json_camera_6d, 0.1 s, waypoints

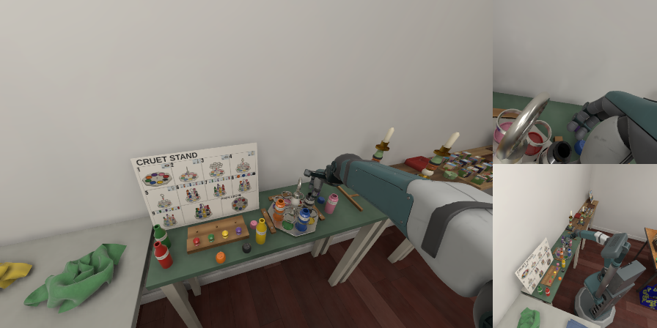R 261 109 647, -16 79 59, 35 -52 78, 43, tips 15 18 124, 24 76 125, 6 76 125. Base. Camera 571, 0 -83 -55
{"arm": {"position": [0.261, 0.109, 0.647], "rotation": [-0.924, -0.329, 0.195, 0.349, -0.519, 0.780], "gripper": 0.043, "thumb": [0.015, 0.018, 0.124], "index": [0.024, 0.076, 0.125], "middle": [0.006, 0.076, 0.125]}, "base": [0.000, 0.000, 0.000]}

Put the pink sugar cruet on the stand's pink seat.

{"arm": {"position": [0.266, 0.100, 0.641], "rotation": [-0.923, -0.331, 0.196, 0.351, -0.518, 0.780], "gripper": 0.044, "thumb": [0.015, 0.017, 0.124], "index": [0.024, 0.076, 0.125], "middle": [0.006, 0.075, 0.125]}, "base": [0.000, 0.000, 0.001]}
